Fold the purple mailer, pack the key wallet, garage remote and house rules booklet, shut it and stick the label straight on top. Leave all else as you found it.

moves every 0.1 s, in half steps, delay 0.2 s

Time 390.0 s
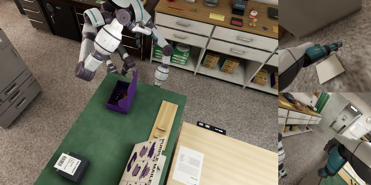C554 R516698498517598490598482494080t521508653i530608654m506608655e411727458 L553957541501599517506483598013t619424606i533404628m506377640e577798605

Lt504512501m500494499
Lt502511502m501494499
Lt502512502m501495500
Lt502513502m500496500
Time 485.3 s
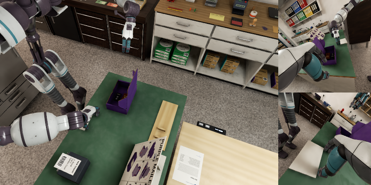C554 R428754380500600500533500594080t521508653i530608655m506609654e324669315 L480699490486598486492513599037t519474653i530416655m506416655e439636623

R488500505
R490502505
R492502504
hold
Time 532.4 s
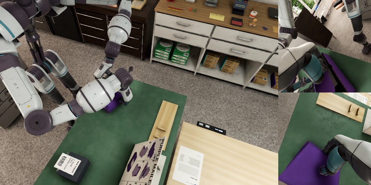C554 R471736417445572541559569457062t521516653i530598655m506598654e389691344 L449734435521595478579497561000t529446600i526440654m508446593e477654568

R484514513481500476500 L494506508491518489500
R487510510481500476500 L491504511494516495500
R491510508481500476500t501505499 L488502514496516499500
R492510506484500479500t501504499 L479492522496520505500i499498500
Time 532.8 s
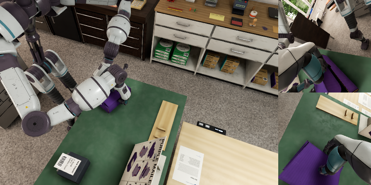C554 R470737418453581535566559453061t522517654i530598655m506598654e386691342 L449736436525592471584494553000t529446600i526440654m508446593e476656570

R493510505487500481500t500503499 L473482532498522509500i500499500
R493508505487500481500t500502500 L481472541498522512500e490484533
R492510506484500479500t500502500 L493470549501520514500
R492510506483500477500t500501500 L503468549503520515500
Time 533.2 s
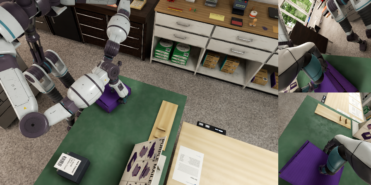C554 R469739419468592524574540446058t522520653i530599655m506598654e383692341 L444735440519592465591497540000t529446600i526440654m508446593e475655574

R492510506484500481500t499500500 L505470544504518514500
R495508503489500488500t499499500e497498497 L504482527
L499494510502504504500
R497508500t500497501
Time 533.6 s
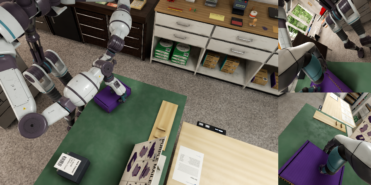C554 R468740420481597514579523443057t522521653i530599655m506598654e382693340 L443728450506593463596505528000t529446600i526440654m508446593e472653582

Rt499497501
R498506499t499501501i500498500m500498500 L503500500
R503492497t499504500i500494500m500495500
R505474494t499508500i500491500m500492500
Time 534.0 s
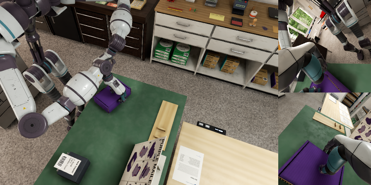C554 R468740420483598513579521442057t522521653i530599655m506598654e382693340 L443728451503593464596507526000t529446600i526440654m508446593e472653582

R507450495t500511500i500489500m500490501
R504434498t500510500i500501500m500489500
R497428503t500502500i500498500m500499500
R492434509t501511497i500491498m500497498e518474494
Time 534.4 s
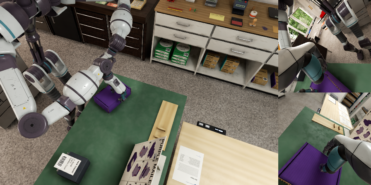C554 R469735419484598512579521442043t521527653i530590655m506591654e383691339 L443727451503593464596507526000t529446600i526440654m508446593e472652582

R495462506t500501500i500495500m500498500e514482496
R499486502t500501500i500496500
R500502500502500501500i500499501m500497501
Rt500507498i500495499m500499499
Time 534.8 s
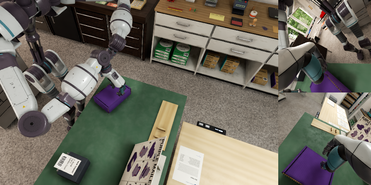C554 R468722420484598512579520442027t522537652i530583654m506585653e387686339 L443727451503593464596506526000t529446600i526440653m508446593e471652582

R500500500t500499500i500499500m500499500
Rt500501500i500499500
Rt500505499i500496499m500497500
Rt500498501i500500501m500500501
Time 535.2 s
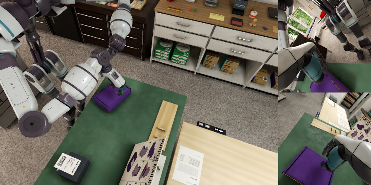C554 R468722420484598513579520442024t522538652i530581654m506583654e387686339 L443727451503593464596507526000t529446600i526440653m508446593e472652582

R499500502
Ri500503501m500501500
hold
hold
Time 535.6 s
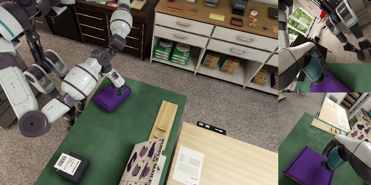C554 R468722420484598513579520442025t521536653i530582655m506582655e386686339 L443728451503593464596507526000t529446600i526440653m508446593e472652582

hold
B497499500
B489495500
B477491500
B466486500
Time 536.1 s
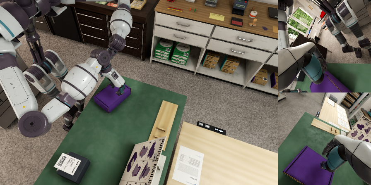C554 R468722420484598513579521442028t521534653i530582655m506582654e386687339 L443728451503593464596507526000t529446600i526440653m508446593e471652582

B456482500
B447478500
B441476500
B438474500
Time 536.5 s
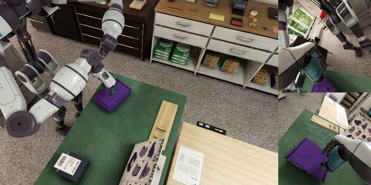C554 R454722420483598512579521442028t521534653i530583655m506582654e373686338 L430728451503593464596507526000t529446600i526440653m508446593e458652582

R500500500 B438474500
B439474500
B441476500
B446478500
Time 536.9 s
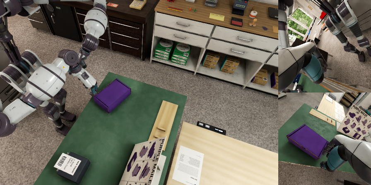C554 R426722419484598513579520442028t521534653i530582655m506582654e345687337 L402728450503593464596507526000t529446600i526440653m508446593e430652581

B454481500
B464485500
B474489500
B485494500
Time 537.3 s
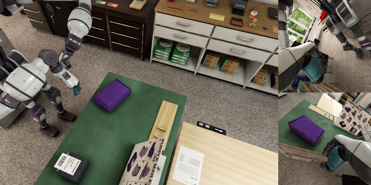C554 R399722418484598513579520442028t521534653i530582655m506582654e321687336 L374727449504593464596506526000t529446600i526440653m508446593e406652580

hold
hold
hold
hold
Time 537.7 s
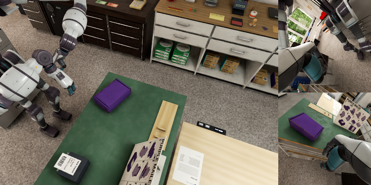C554 R393722418484598513579520442028t521534653i530582655m506582654e312687336 L369727449504593464596506526000t529446600i526440653m508446593e397652579

hold
hold
hold
hold
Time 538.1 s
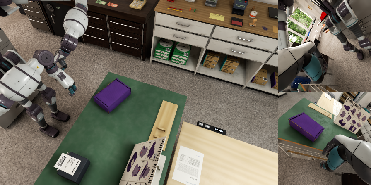C554 R394722418484598513579520442028t521534653i530582655m506582654e313687336 L369727449503593464596507526000t529446600i526440653m508446593e398652580

hold
hold
R508502457494496492500 L537498500504498498500
R517504412489494485500 L574496500507496495500
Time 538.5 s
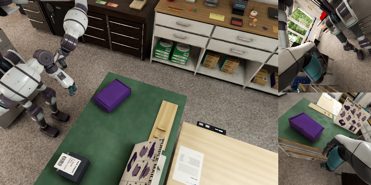C554 R394722418484598513579521442028t521534653i530582655m506582654e313687336 L369728449503593464596507526000t529446600i526440653m508446593e398652579

R520506386487494481500 L595496499510494495500e510480488
R519508388486492480500 L595498499510494495500e513480482
R516508388485492477500 L598496499511494493500e514482480
R512506390487492476500 L599496500511494493500e514484478
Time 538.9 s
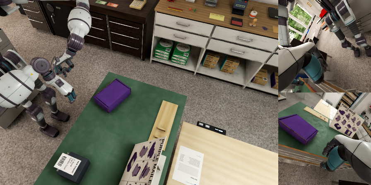C554 R398723400493600505583508444028t521534653i530582655m506582654e304683329 L384727449507595468596503529000t529446600i526440653m508446593e399651578

R507504390485492474500 L604494501509492492500e512484476
R502500389485492471500 L607494501508492494500e514484475
R494502390483490470500 L609496501508492494500e515488470
R488502393485490469500 L612496501508494494500e517490467
